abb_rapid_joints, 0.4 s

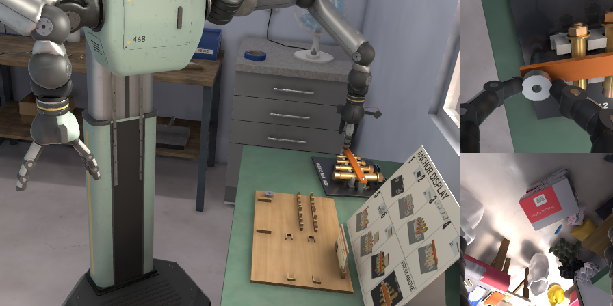R joints -31 118 22 132 -65 10 57, 381 -358 249, 0 0 -100, 0 100 0, 126, tips 0 -75 145, 23 74 147, 0 74 147, -23 74 147. L joints 50 98 -85 90 -56 6 -144, 283 663 82, 0 0 -100, 68 -74 0, 21, tips 0 20 145, 23 -77 145, 0 -18 146, -23 -88 141. Torso joints 799. Camera 1330 -634 788, -72 54 -44, 57 82 8
T_ROB_R: MoveAbsJ [-30.8,118.4,22.0,131.6,-65.1,10.3,56.8], vmax, fine, tool0;
T_ROB_R: g_MoveTo 126.1;
T_ROB_R: Set_thumb [0.0,-75.3,145.1];
T_ROB_R: Set_index [23.0,73.6,146.7];
T_ROB_R: Set_middle [0.0,73.6,146.7];
T_ROB_R: Set_ring [-23.0,73.6,146.7];
T_ROB_L: MoveAbsJ [50.2,98.3,-84.8,89.8,-55.6,5.5,-144.0], vmax, fine, tool0;
T_ROB_L: g_MoveTo 20.8;
T_ROB_L: Set_thumb [0.0,20.4,145.0];
T_ROB_L: Set_index [23.0,-77.4,145.4];
T_ROB_L: Set_middle [0.0,-18.0,145.9];
T_ROB_L: Set_ring [-23.0,-87.6,141.0];
Set_torso [799.0];

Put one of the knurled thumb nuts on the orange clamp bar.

T_ROB_R: MoveAbsJ [-30.9,118.4,22.0,131.6,-65.0,10.2,56.8], vmax, fine, tool0;
T_ROB_L: MoveAbsJ [49.2,98.4,-84.1,89.9,-55.1,5.5,-155.0], vmax, fine, tool0;
T_ROB_L: g_MoveTo 6.1;
T_ROB_L: Set_thumb [0.0,10.4,141.7];
T_ROB_L: Set_index [23.0,-77.1,145.6];
T_ROB_L: Set_middle [0.0,-3.3,140.3];
T_ROB_L: Set_ring [-23.0,-89.1,140.3];
